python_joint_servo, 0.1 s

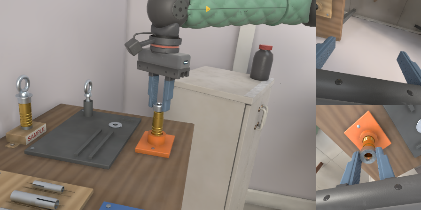R joints 101 79 -105 121 -91 85 -21, 617 -465 100, 0 0 -100, 89 -45 0, 27. L joints 96 38 -87 89 94 -97 51, 868 189 237, 0 0 -100, 0 100 0, 110. Torso joints 560. Base. Camera 544 117 302, 12 -94 -33, -98 -16 9
right.servo_j([1.763, 1.372, -1.837, 2.106, -1.587, 1.483, -0.373])
right.gripper.move(0.027)
left.servo_j([1.677, 0.672, -1.516, 1.547, 1.646, -1.690, 0.882])
left.gripper.move(0.110)
torso.move(0.560)
base.move(0.000, 0.000, 0.000)

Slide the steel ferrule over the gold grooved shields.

right.servo_j([1.758, 1.372, -1.838, 2.105, -1.592, 1.478, -0.372])
right.gripper.move(0.019)
